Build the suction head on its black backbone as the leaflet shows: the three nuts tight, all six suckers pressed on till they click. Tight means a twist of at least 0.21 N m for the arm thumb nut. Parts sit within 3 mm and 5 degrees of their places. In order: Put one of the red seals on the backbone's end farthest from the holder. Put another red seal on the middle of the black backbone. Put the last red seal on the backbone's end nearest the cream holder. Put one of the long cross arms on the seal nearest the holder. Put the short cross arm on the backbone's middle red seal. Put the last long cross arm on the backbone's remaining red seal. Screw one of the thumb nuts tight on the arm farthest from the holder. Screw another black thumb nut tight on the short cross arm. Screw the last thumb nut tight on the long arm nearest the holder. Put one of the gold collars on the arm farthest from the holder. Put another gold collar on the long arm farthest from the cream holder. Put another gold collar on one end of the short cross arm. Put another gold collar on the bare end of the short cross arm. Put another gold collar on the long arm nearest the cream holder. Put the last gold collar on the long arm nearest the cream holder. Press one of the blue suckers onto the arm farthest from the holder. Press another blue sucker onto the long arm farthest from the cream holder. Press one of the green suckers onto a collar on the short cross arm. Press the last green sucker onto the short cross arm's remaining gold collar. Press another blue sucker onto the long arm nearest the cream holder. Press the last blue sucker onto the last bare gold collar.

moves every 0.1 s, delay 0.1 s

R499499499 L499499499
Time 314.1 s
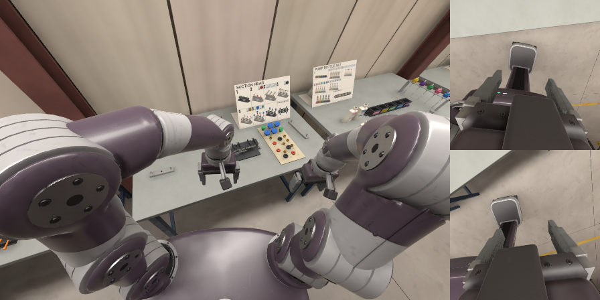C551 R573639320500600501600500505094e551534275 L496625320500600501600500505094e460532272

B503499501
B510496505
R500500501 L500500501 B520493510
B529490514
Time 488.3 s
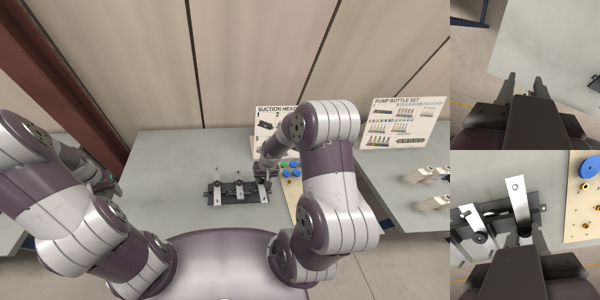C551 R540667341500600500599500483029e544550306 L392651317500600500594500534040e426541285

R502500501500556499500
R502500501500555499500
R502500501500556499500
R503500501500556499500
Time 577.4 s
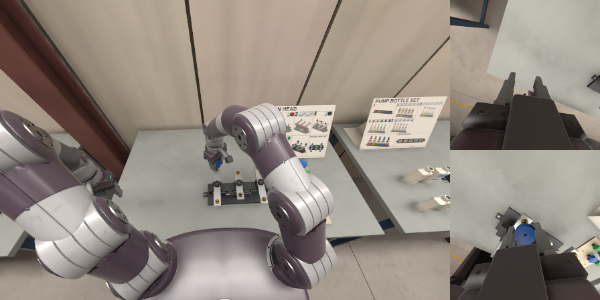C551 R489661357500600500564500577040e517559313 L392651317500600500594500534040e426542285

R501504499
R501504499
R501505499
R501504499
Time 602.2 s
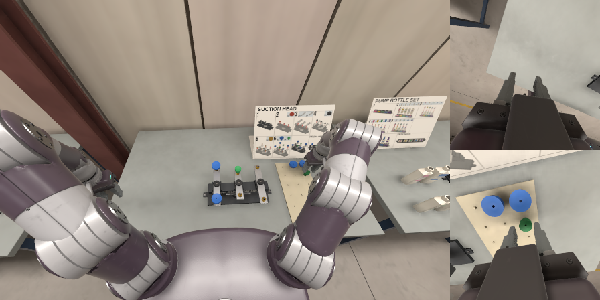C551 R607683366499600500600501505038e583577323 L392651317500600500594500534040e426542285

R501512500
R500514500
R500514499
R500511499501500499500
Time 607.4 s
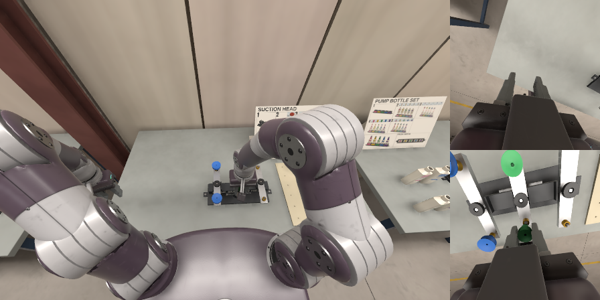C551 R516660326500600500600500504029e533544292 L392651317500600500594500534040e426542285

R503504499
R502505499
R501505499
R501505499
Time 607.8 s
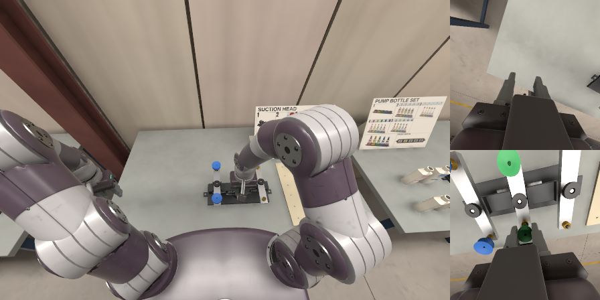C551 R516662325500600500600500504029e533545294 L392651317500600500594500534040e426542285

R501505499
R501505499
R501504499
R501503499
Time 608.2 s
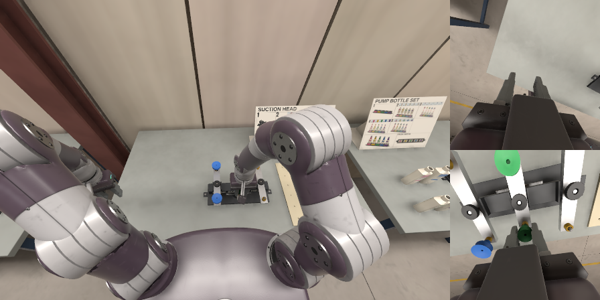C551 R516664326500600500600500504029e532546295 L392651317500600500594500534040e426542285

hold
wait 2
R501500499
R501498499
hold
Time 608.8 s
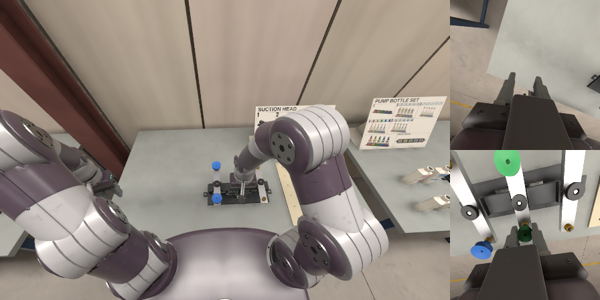C551 R516664326500600500600500504029e532546295 L392651317500600500594500534040e426542285

hold
R501498499500500500514
R501498499500500500510
hold
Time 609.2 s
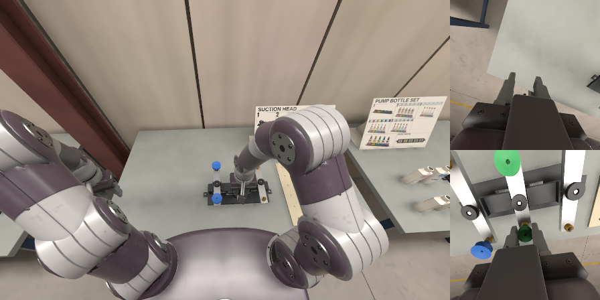C551 R516664326500600500600500504043e532546295 L392651317500600500594500534040e426542285

hold
R501499499
R501494499
R501487499
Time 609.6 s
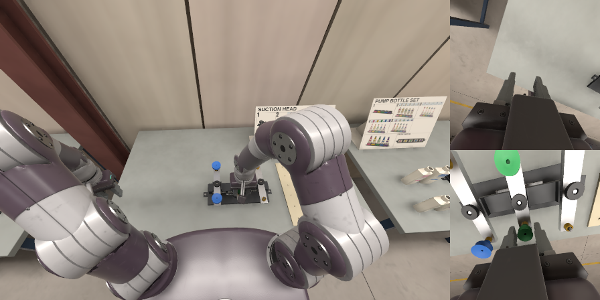C551 R516663325500600500600500504039e532546294 L392651317500600500594500534040e426542285

R504479501500501500500
R509475505500502500500
R521485513500506500500
R533499521500510500500
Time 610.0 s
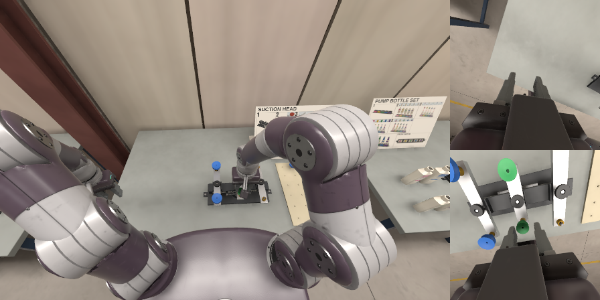C551 R522655330499600500600501498039e537542290 L392651317500600500594500534040e426542286

R541507526500513499500
R543509528500513499500
R543510528500513499500
R543510527500513499511
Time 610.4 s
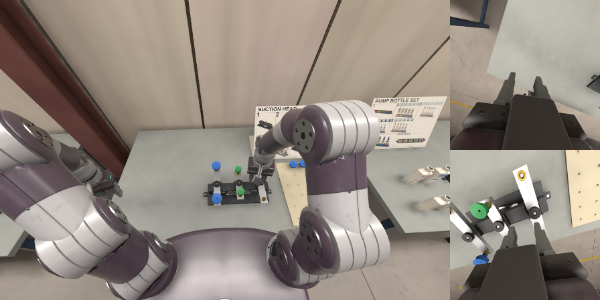C551 R537658340499600500598501481039e543545299 L392651317500600500594500534040e426542285

R543510527501513499500
R543511527501513499500
R543513527501512499500
R543514526501512499500
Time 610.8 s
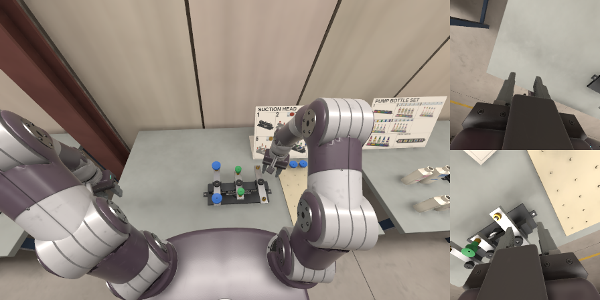C551 R555663352499600499593501463050e552552309 L392651317500600500594500534040e426542285

R542515526501513499500
R542515527501513499500
R542515527500512499500
R542515527501512498500
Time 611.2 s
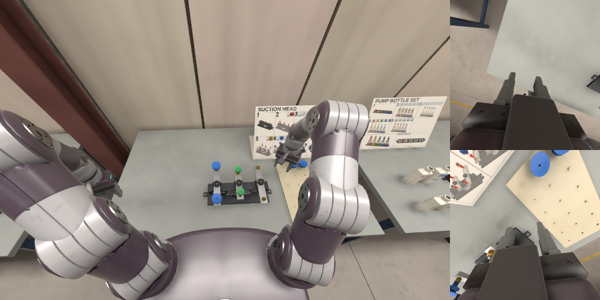C551 R573669364499600499585501447050e562561319 L392651317500600500594500534040e426542285

R542516526501513498500
R541516526501513499500
R536516523501511499500
R529516518501509499500
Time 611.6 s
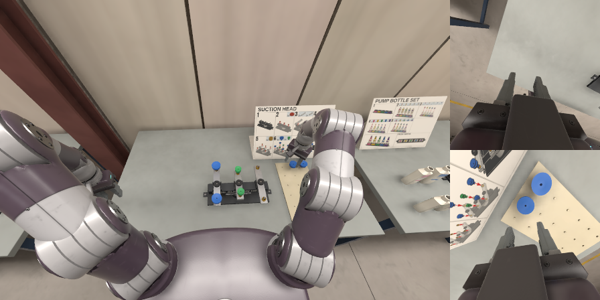C551 R589676375499600499574500433050e571573326 L392651317500600500594500534040e426542285

R518515510501505499500
R507512504501502499500
R502507500
hold
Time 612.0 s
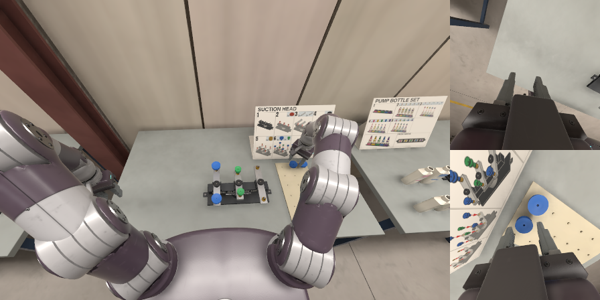C551 R594681378500600500571500429050e574579329 L392651316500600500594500534040e426542285

hold
hold
R498504500
R497509500
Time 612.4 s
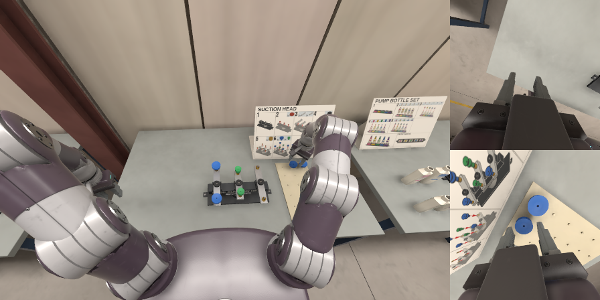C551 R593682378500600500571500429050e574580329 L392651317500600500594500534040e426542285

R498514500
R499516500
R500515500
R500512499
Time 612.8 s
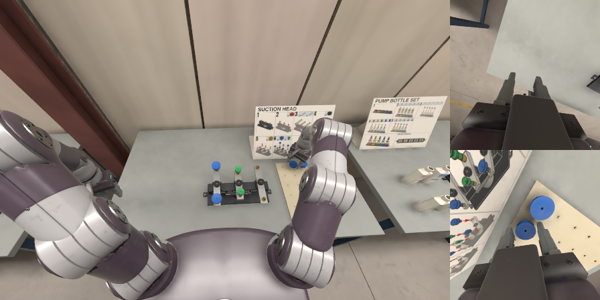C551 R593689379500600500571500429050e574585331 L392651317500600500594500534040e426542285

hold
R500501499
R500499499
R500499499501500501484
hold
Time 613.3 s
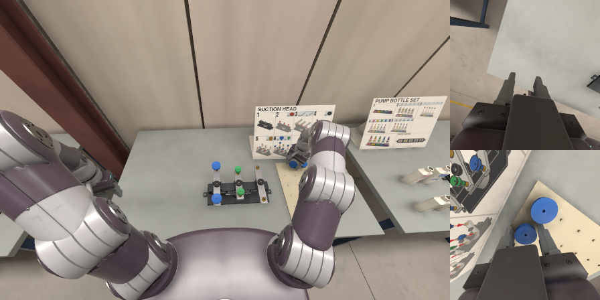C551 R593690379500600500571500429050e575586331 L392651317500600500594500534040e426542285

R500499499500500500500
hold
hold
hold
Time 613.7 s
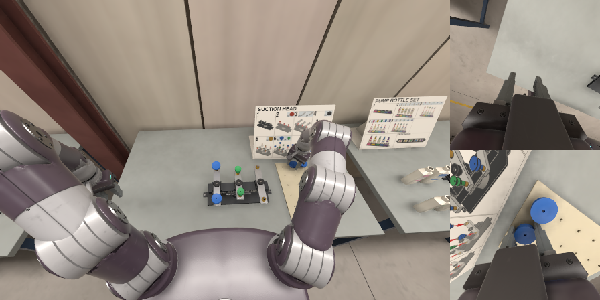C551 R593690379500600500571500429040e574586331 L392651317500600500594500534040e426542285

R500493499500500500490
R499485499
R493474497
R485467494
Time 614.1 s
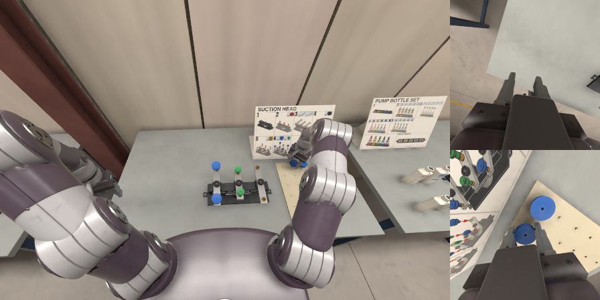C551 R592685378500600501571500429040e573581329 L392651316500600500594500534040e426542284

R472468490
R461472486
R455475484
R452476483
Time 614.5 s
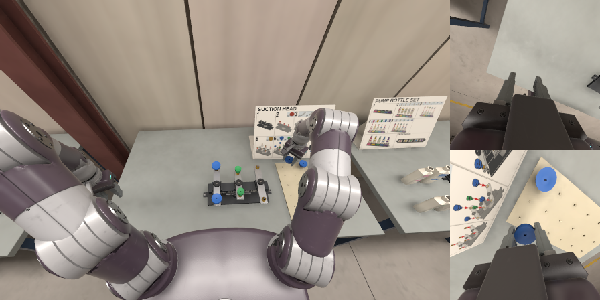C551 R575671372501600501571500429040e564567324 L392651317500600500594500534040e426542285

R452476483
R452477483
R452478484
R452478484
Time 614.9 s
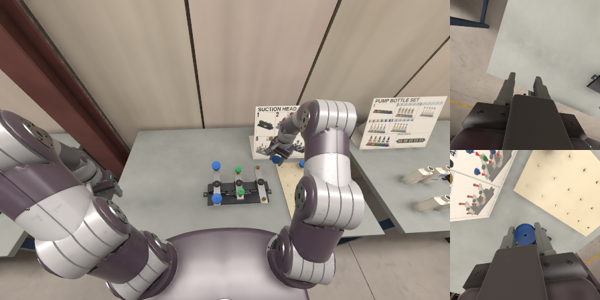C551 R554662366500600501571500429040e552557317 L392651317500600500594500534040e426542285

R455482484
R460487485
R474496490
R488504495
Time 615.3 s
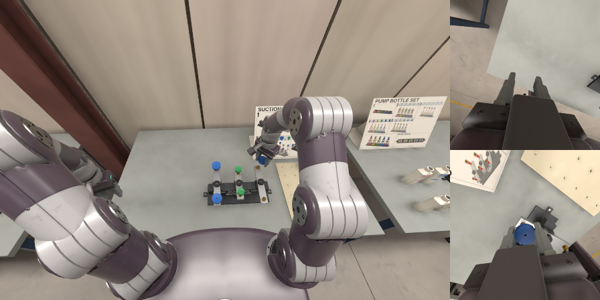C551 R541657361500600500571500429040e544552311 L392651317500600500594500534040e426542285

R496505498
R500502499500500500500
hold
hold
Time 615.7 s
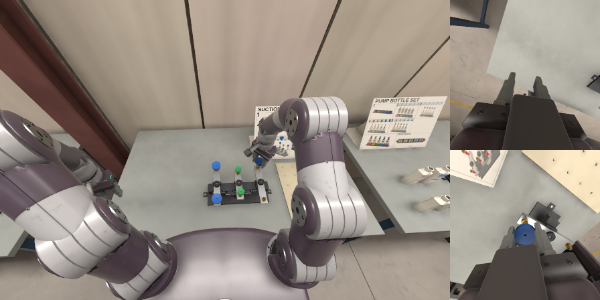C551 R539659360500600500571500429040e543553312 L392651317500600500594500534040e426542285

hold
R500501499
R500503500
R500504500
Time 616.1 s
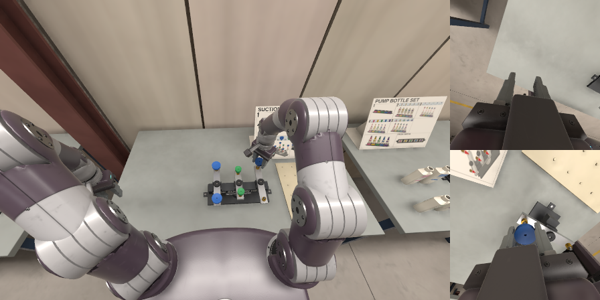C551 R539660361500600500571500429040e543553312 L392651317500600500594500534040e426542285

R500504499
R500504499
R500504499
R501504499
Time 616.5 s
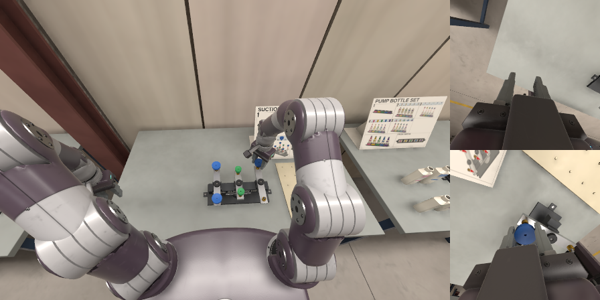C551 R539662361500600500571500429040e543554313 L392651317500600500594500534040e426542285

R501504499
R501504499
R500505499
hold
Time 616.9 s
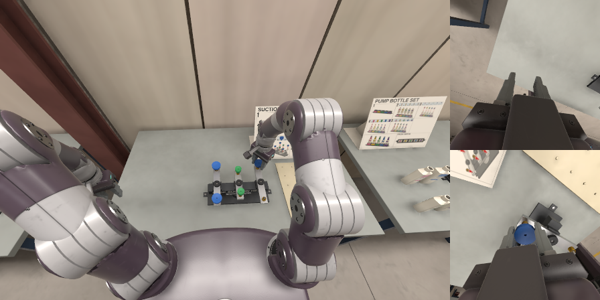C551 R539664361500600500571500429040e543555315 L392651317500600500594500534040e426542285

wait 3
R500499499
R500498499
hold
hold
R500499499
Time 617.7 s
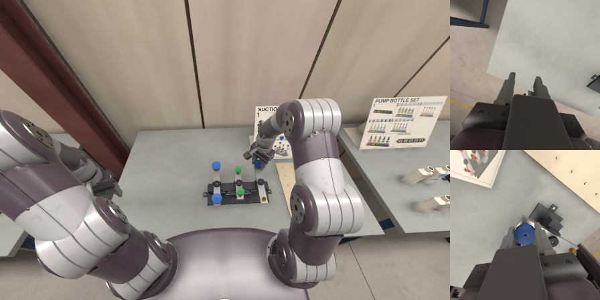C551 R539664361500600500571500429040e543555314 L392651317500600500594500534040e426542285

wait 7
R500499499500500500514
R500499499500500500510
hold
hold
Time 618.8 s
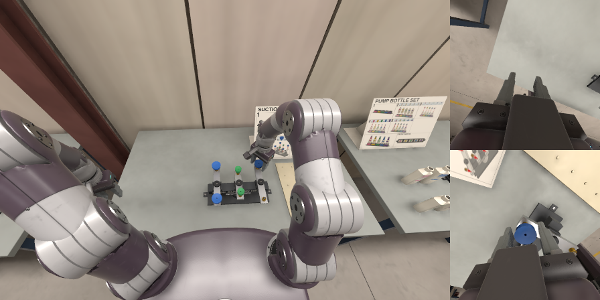C551 R539664361500600500571500429050e543555314 L392651317500600500594500534040e426542285

R501498499
R501493499
R501485499
R504477500500499500500
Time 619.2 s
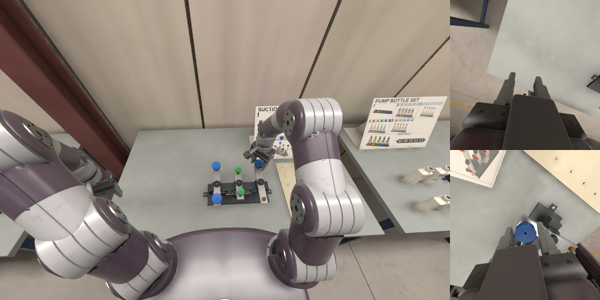C551 R539661361500600500571500429050e543554313 L392651317500600500594500534040e426542285

R511475502500497500500
R526486506500491500500
R539499509500486500500
R546508511500484500500
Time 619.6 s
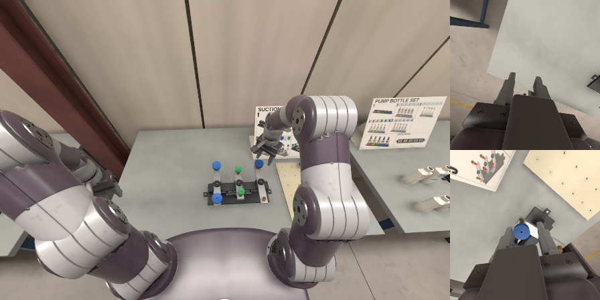C551 R549655364500600500579500438050e548552312 L392651317500600500594500534040e426542285

R547513512500484500500
R546517511500484500500
R546519510500483500500
R546519510501483499500
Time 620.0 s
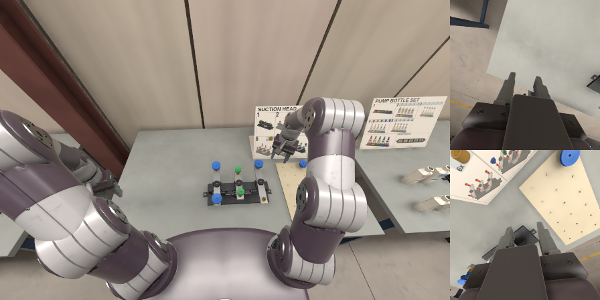C551 R571663369499600499593501462050e559559318 L392651317500600500594500534040e426542285

R547518511501484499500
R547518512501484499500
R546519511501484499500
R546520511501484499500
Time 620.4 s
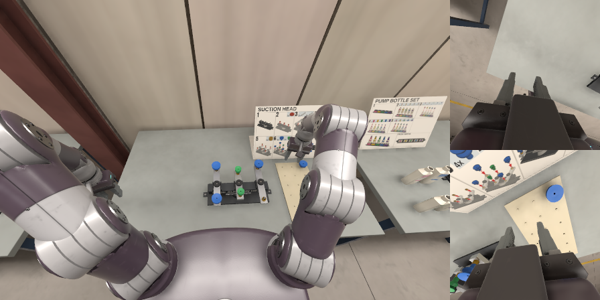C551 R588670374499600500598501483050e570569324 L392651317500600500594500534040e426542285

R544519511500485499500
R539519510501486499500
R531518507501488499500
R518515503
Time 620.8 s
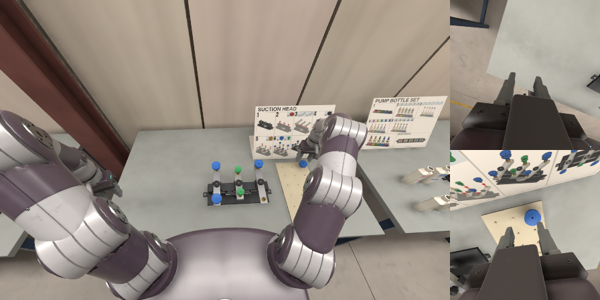C551 R605679379499600499600501504050e579581328 L392651317500600500594500534040e426542285

R507512501
R501506500
hold
hold
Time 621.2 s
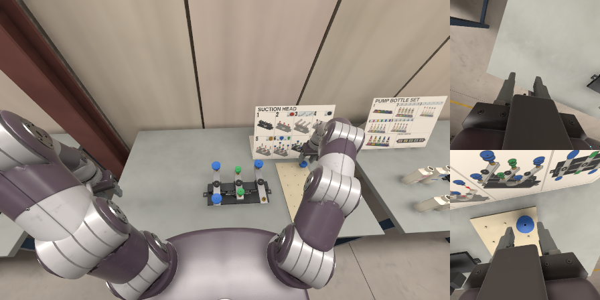C551 R607681379500600500600500504050e581584328 L392651317500600500594500534040e426542285

hold
R500505500
R500510500
R500514499
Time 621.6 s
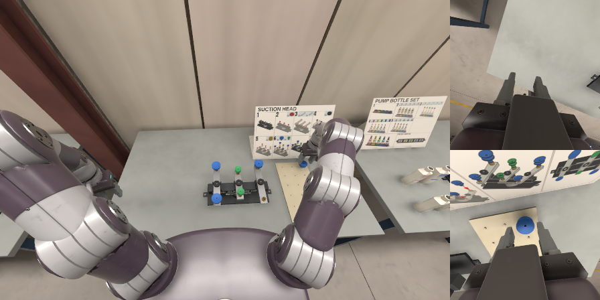C551 R606684379500600500600500504050e581586329 L392651317500600500594500534040e426542285

R500515499
R500515499
R500512499
R500506499
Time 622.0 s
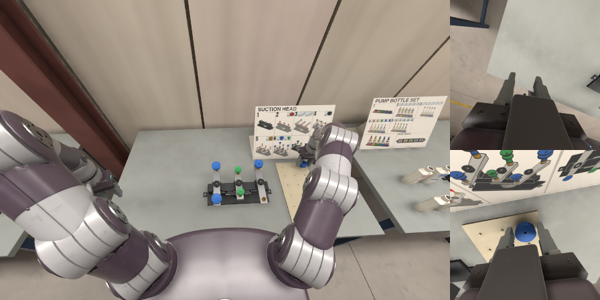C551 R607690379500600500600500504050e582591330 L392651317500600500594500534040e426542285

hold
hold
R500499499500499501483
hold
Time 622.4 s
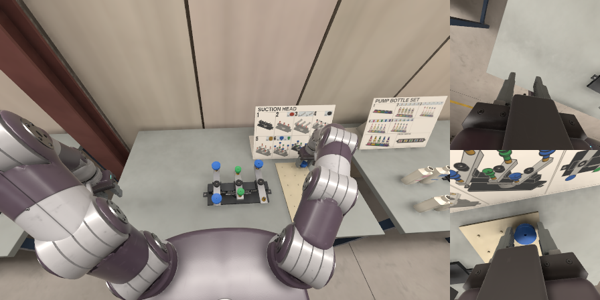C551 R607690379499600500600501505041e582591330 L392651317500600500594500534040e426542285

R500499499500500500500
hold
R499499499
hold
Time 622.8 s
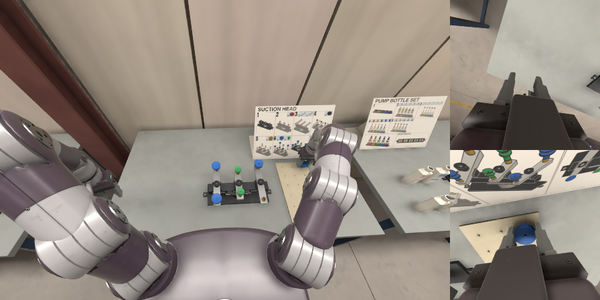C551 R607690379500600500600500505041e582591330 L392651317500600500594500534040e426542285

hold
hold
R500493499
R499487498
R493480493
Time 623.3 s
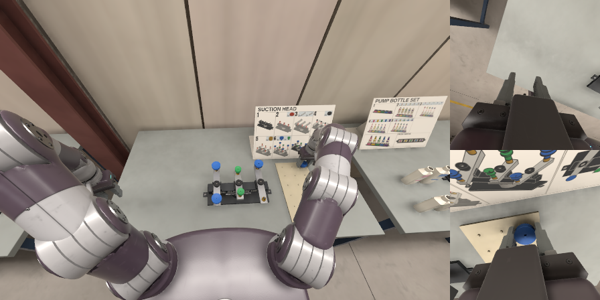C551 R607689379500600500600500505041e581589330 L392651316500600500594500534040e426542285

R485476486
R474477477
R466480470
R462482467
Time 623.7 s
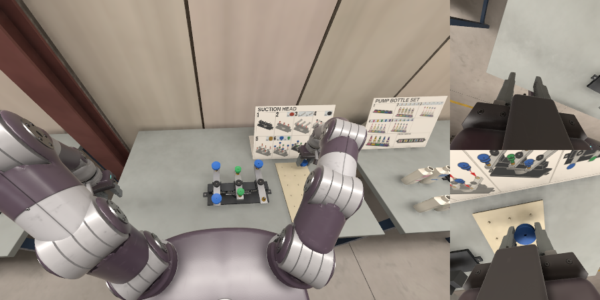C551 R599680372500600501600500505041e575574324 L392651316500600500594501534040e426542285

R462483467
R462484466
R462484466
R463483466
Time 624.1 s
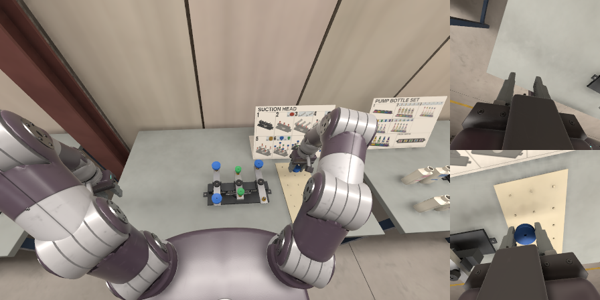C551 R583673358501600501600499505041e566561315 L392651317500600500594500534040e426542285

R463483466
R462483466
R462484467
R463484467
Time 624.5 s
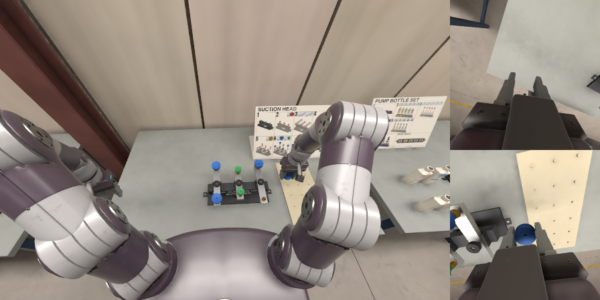C551 R567666345501600501600499505041e556550305 L392651317500600500594500534040e426542285

R463484466
R463485466
R463487466
R466490469499500501500e485486476
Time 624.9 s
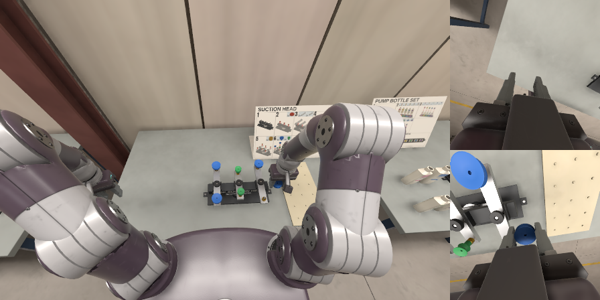C551 R549659329501600501600499505041e548543291 L392651317500600500594500534040e426542285

R471494473e488489483 Le498499502
R481500483e493496493
R492506492500500501500e497501502 Le501502499
R498505497
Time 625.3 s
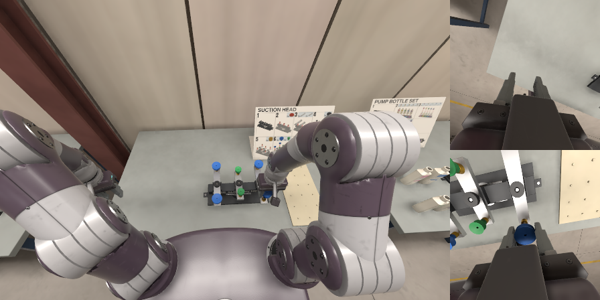C551 R541659322500600500600500505041e544542288 L392652317500600500594500534040e426542286

hold
hold
hold
R501500499
R502502500
